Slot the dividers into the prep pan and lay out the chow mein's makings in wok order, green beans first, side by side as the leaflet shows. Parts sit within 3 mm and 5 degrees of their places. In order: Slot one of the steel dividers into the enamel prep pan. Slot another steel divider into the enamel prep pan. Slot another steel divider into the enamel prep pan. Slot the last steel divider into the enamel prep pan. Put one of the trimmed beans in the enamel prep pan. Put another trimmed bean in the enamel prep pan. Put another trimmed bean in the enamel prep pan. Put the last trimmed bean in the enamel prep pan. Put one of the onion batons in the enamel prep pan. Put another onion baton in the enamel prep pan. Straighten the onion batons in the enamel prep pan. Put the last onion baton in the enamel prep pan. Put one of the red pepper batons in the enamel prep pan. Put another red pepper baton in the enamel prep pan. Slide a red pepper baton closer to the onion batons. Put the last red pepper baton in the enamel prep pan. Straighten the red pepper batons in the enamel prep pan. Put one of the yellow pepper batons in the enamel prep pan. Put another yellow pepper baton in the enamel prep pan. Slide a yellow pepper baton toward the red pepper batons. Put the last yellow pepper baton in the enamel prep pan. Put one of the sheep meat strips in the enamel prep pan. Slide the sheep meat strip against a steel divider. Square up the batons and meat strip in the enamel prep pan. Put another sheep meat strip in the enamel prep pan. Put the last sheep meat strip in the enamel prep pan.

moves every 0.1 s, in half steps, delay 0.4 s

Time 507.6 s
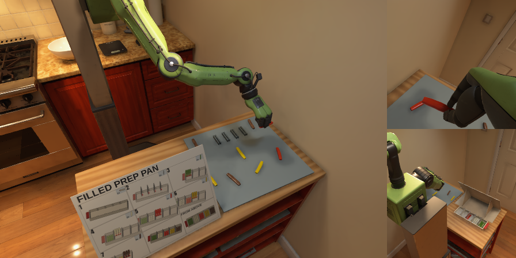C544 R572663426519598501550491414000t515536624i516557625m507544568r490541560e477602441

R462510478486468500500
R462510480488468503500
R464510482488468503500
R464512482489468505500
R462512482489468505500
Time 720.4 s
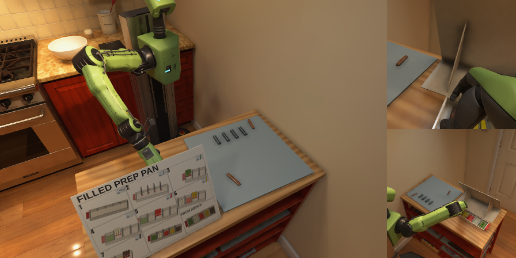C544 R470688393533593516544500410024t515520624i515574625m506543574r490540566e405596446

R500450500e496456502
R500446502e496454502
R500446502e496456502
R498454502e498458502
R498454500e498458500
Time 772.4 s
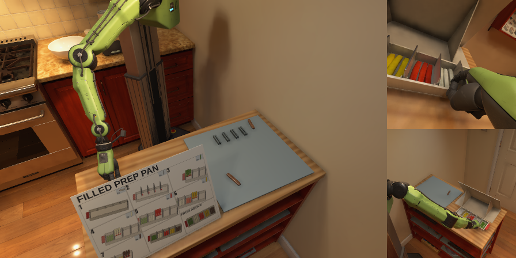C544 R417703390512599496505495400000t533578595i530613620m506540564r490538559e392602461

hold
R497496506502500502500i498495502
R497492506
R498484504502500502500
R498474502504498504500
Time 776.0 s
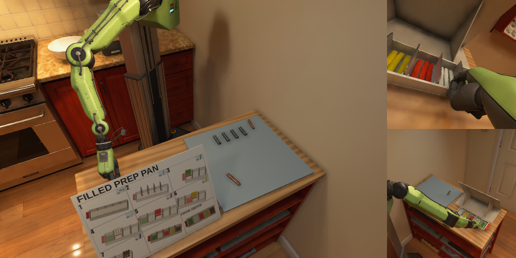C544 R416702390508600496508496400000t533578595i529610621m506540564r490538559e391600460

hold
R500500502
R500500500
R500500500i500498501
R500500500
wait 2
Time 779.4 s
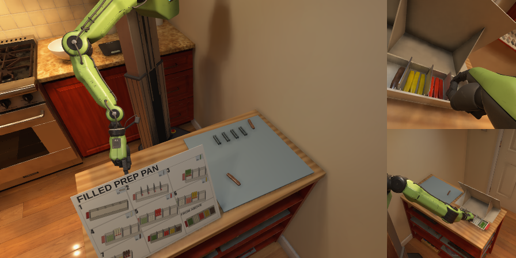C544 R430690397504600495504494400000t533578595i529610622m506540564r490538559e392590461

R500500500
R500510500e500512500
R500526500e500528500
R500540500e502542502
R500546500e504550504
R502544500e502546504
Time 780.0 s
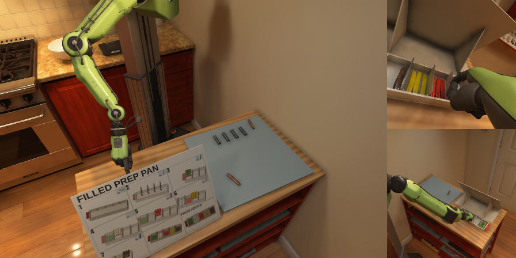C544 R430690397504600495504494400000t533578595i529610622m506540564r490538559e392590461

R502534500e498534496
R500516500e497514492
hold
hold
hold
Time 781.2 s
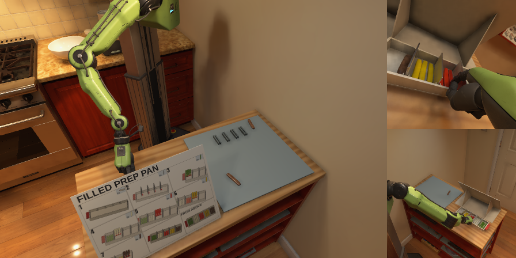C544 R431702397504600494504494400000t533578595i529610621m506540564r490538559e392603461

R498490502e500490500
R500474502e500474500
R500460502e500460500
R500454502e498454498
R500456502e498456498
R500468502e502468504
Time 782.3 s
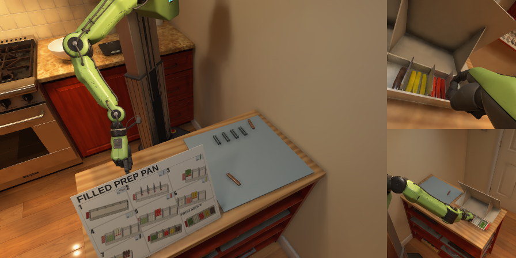C544 R430690397504600494504494400000t533578595i529609621m506540564r490538559e392590461

hold
R508498505
R517498508500498500500
R528498515500496500500
R538498520500494502500
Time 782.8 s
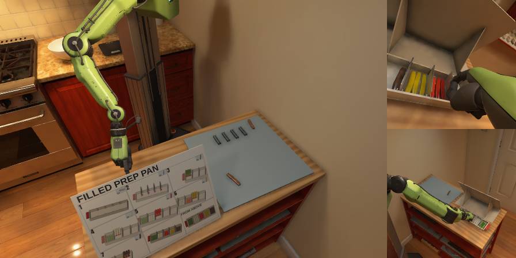C544 R430690397504600494504494400000t533578595i529609621m506540564r490538559e392590461

R540498523500496500500
R538500520
R528502517500498498500
R521500512
R511500507
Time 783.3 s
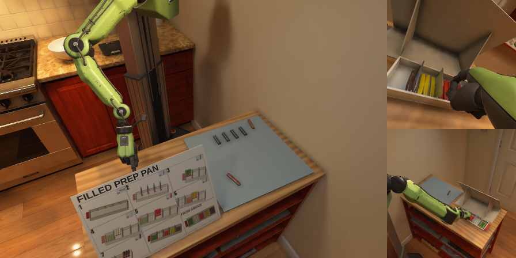C544 R438689401504600495507494400000t533578595i529609621m506540564r490538559e393592462

hold
hold
hold
R500508500e500508500
R500522500e500522500
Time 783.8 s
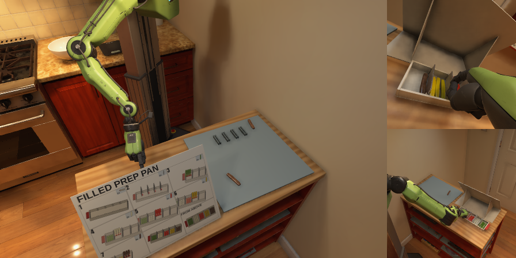C544 R443690403505600495508495400000t533578595i529609621m506540564r490538559e393595464

R500538500e500538500
R500546500e500546502
R500544500e500544500
R500536500e498534498
R500520500e498520498
hold
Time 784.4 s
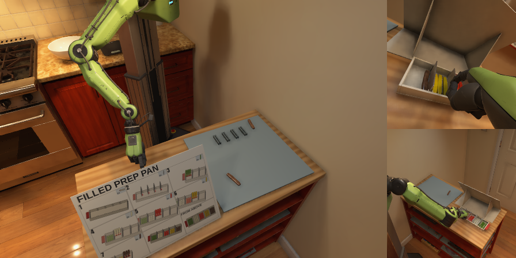C544 R443696403505600495508495400000t533578595i529609621m506540564r490538559e393602464

hold
hold
hold
R500502502
R500502500
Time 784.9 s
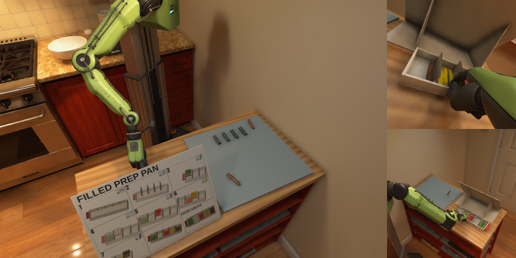C544 R443702403505600495508494401000t533578595i529610621m506540564r490538559e393607463

R502502500
R502502500
R500502500i500500501
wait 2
Ri500499500
R500496502i499499500e500494502
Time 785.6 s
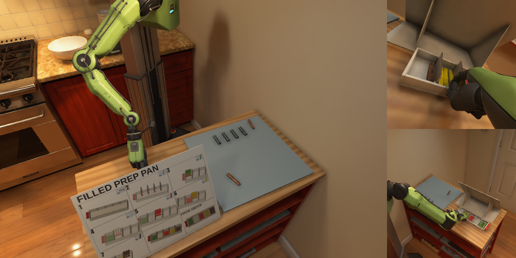C544 R444702403505600494508494401000t533578595i529610621m506540564r490538559e394608463

R500486502e500484502
R500484502i500500499e500482502
hold
R500498502
Ri500501500
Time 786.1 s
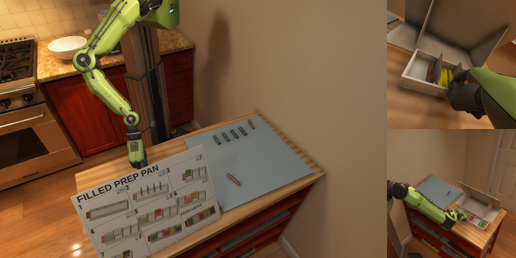C544 R444701402505600495508494401000t533578595i528609622m506540564r490538559e394606463

hold
hold
R500498502500496498500
R502498502502494496500
R504498504503490494500
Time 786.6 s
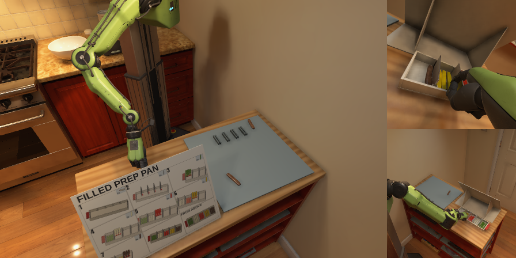C544 R443700403505600495508494401000t533578595i529610621m506540564r490538559e394605464

R504498504503484492500
R505498507503482490500
R509500507505482489500
R509502507505484489500
R507502507503488488500
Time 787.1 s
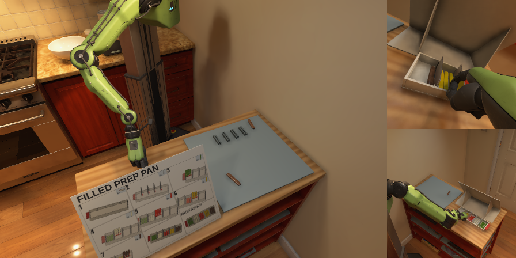C544 R444699403509600497516496401000t533578595i528610621m506540564r490538559e393602463

R506500505503492490500
R504500502503496494500
R504500502500498496500
hold
hold
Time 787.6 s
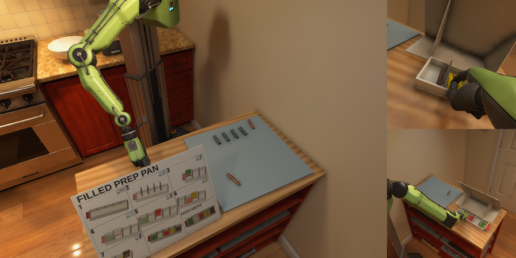C544 R447699405519598503529497404000t533578595i528610621m506540564r490538559e392601462

R500500500
hold
R500508500e500508502
R500516500e500518500
R500518500e500518500
R500510500e500510498
Re500502498
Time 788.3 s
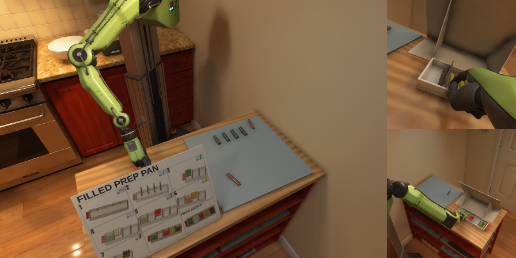C544 R447700405521598503530497405000t533578595i528610621m506540564r490538559e392602462

hold
Ri500498501
hold
hold
R498502502
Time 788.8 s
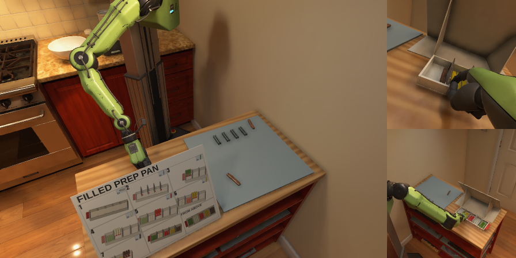C544 R447702405521598503529496404000t533578595i529611621m506540564r490538559e392605463

Ri500498501
R498502502
R498500502i499497501
R498500502
hold
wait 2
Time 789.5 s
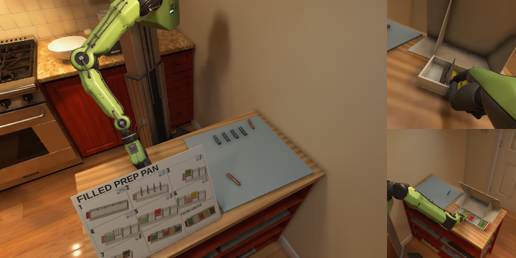C544 R448703404522598502529496404000t533578595i530611621m506540564r490538559e393605463

R495496506
R495484506e496478498
R497466506i499498500e496460498
R497452506i499500500e497448494
R498448504500500500500i500502499e497446494
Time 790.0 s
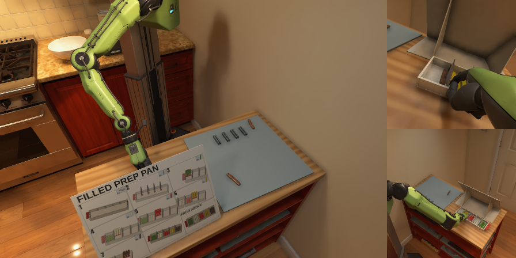C544 R448702404522598502529496404000t533578595i529610621m506540564r490538559e393605463

R500454502e500454498
R500468502e503470508
R500486500e501488508
R500496500
R500500500
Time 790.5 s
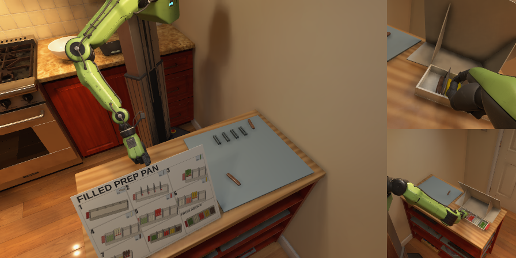C544 R448692405521598503529497404000t533578595i528609621m506540564r490538559e392595461

hold
hold
R504498502498502504500
R508498505497504506500
R515498506495506509500
R519496508494508513500
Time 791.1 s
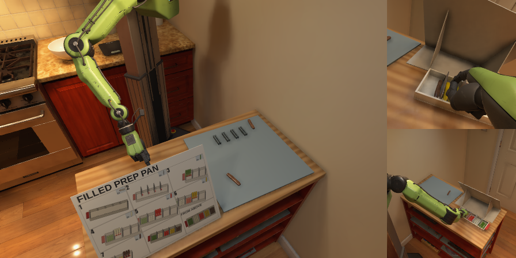C544 R447689405521598503529496404000t533578595i528610621m506540564r490538559e392591462

R525496511494512515500
R527498513494516515500
R525498513497516512500
R521498510499514510500
R517500508499510508500
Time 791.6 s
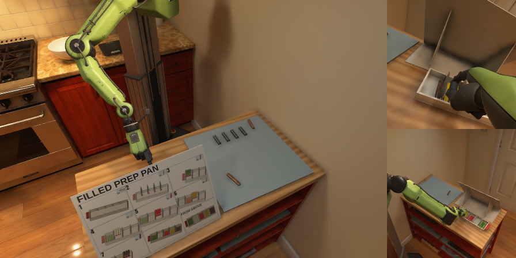C544 R451689406513599498524495403000t533578595i528610621m506540564r490538559e393595464

R513500506500508504500
R506500503
hold
hold
R500504502
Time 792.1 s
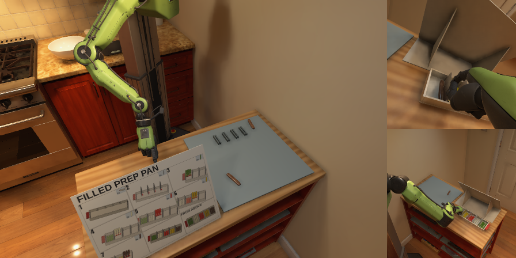C544 R456688409502600495512495401000t533578595i528610621m506540564r490538559e397602467

R500518502e500518500
R500534500e500536500
R500546500e502546500
R500548500e502546502
R500542502e500544500
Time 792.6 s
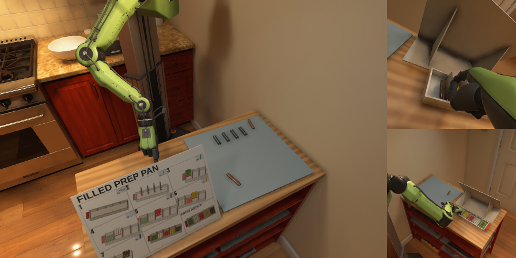C544 R456689409502600495511495401000t533578595i528610621m506540564r490538559e398603468

R500528502e498530498
R500512500
hold
Ri500499501
hold
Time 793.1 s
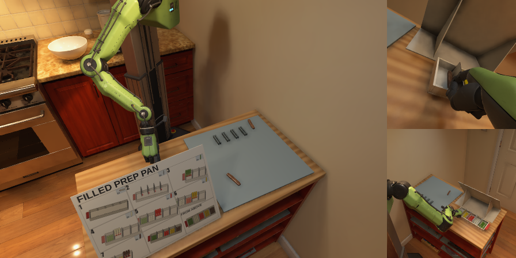C544 R456702409502600495511495401000t533578595i528610621m506540564r490538559e397615467

hold
Ri501500500
hold
R500504502
hold
Ri500499500
hold
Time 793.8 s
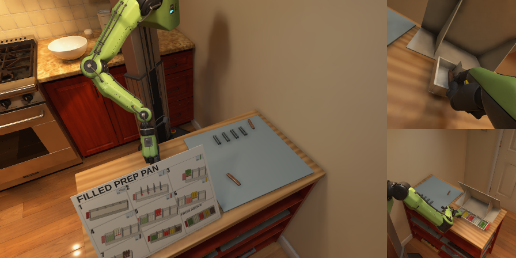C544 R456702409502600495511495401000t533578595i529610621m506540564r490538559e398615467

hold
R502502502
hold
Ri499499501
R502502502
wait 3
R502502502i501499500
hold
R502504504i501499500
hold
hold
R500500502
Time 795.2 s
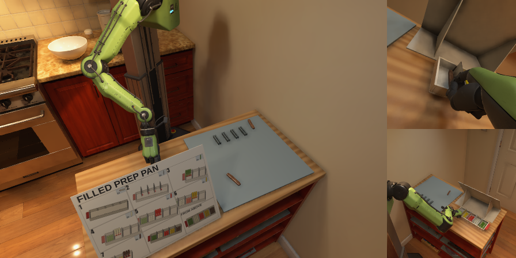C544 R457702409502600495511495401000t533578595i528610622m506540564r490538559e398616467

R500492502e500492502
R502476502e502478502
R502460502e500462500
R500452502i500501500e498454498
R498452502e498454498
R500462500e502462502
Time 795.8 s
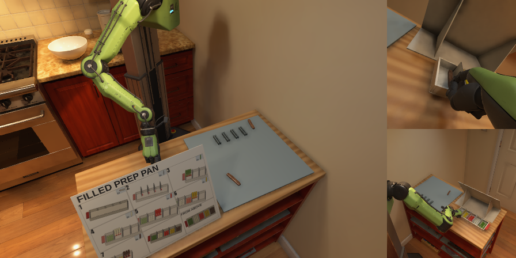C544 R457701409502600495511495401000t533578595i529609621m506540564r490538559e398615467

R500478500e505476507
Re504492504
hold
hold
R500498500
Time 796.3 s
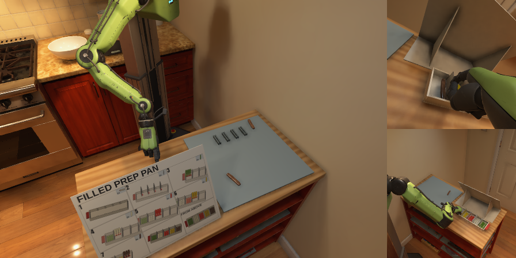C544 R457689409502600495511495401000t533578595i529610621m506540564r490538559e398603468

hold
Rt500499501i499500500
Rt499486514i496499501m500500501
Rt494461528i491497502m500501504r500500502
Rt486426529i490496502m501501506r500501504
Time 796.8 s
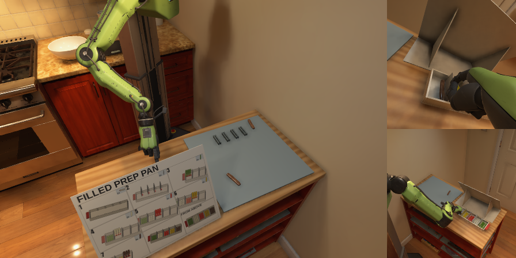C544 R457688409502600495511495401000t533578595i529610621m506540564r490538559e398603468

Rt487432518i492496502m501502508r500502506
Rt487445502i494498501r500502506
Rt493472495m500503504
hold
hold
R500492500500500502500t500506501i500492502
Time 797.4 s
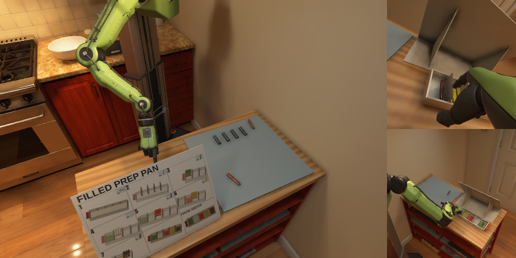C544 R457688409502600495511495401052t521507628i518607624m507541571r490539563e398603468

R500482500t500516501i500482502
R500480502498500502500t500516501
R500484502t500512500i500488500
Rt500512500i500489500
Rt500514500i500489500
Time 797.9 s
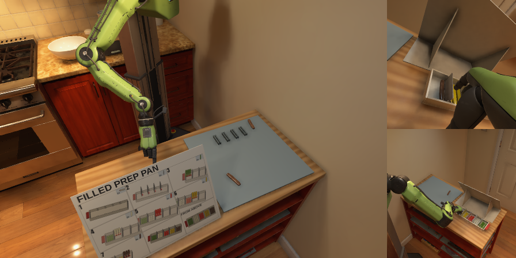C544 R457687409501600494511494401066t516491624i515601625m506544574r490540566e397601467

Rt500513500i500488500
Rt500510500i500488500
Rt500509500i500495500
Rt500499500i500498500 B500500504
Rt500508498i501489497m500500499r500500499 B500500515
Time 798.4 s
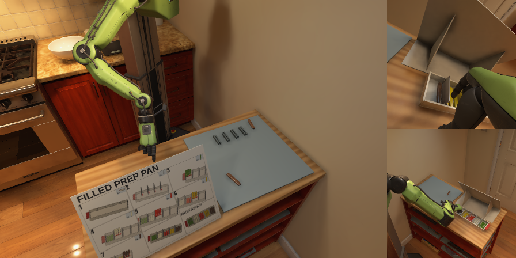C544 R457684409501600494511494401032t515514624i515579626m506544574r490540566e396600466

R502498500t500502500i500497500m500499500r500501500 B500500532
R504498500t500509498i501492498m500500499r500500499 B500500547
R506500501t501518496i502485496m500500497r500500497 B500500559
Rt499499501i499503501m500500501r500499500 B500500566
Rr500500501 B500500568
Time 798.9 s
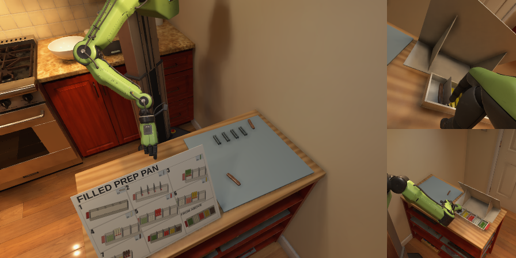C544 R461684409501600494514494401016t515524624i516566624m506544574r490540566e401599463

R500498502500498500500m500500502 B500500565
B500500559
R500500500500500500500 B500500549
B500500535
R498500500 B500500519
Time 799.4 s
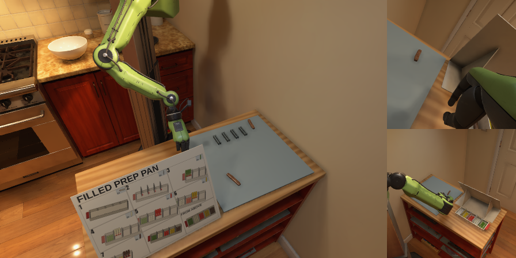C544 R497684416503600494537494407012t515527624i515567625m507543574r490540566e425600454

R496498500
R496498498
hold
hold
hold
